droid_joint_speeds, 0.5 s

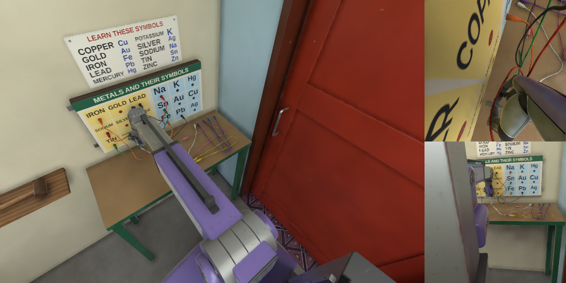R joints 8 84 182 8 -70 111, 791 -49 101, 50 59 -63, -22 -62 -75, 0, tips 17 36 105, 20 56 103, 7 33 70, -8 29 64, -17 31 56. Torso joints 656. Base. Camera 13 116 855, 48 -46 -74, -69 -72 0

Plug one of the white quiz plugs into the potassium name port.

[0.00, -0.03, -0.028, 0.01, 0.20, 0.00, 1.00, 0.001, 0.006, -0.004, 0.001, -0.005, -0.003, 0.000, 0.000, 0.000, 0.000, 0.000, 0.000, 0.000, 0.000, 0.000, 0.000, 0.000, 0.000, 0.000]
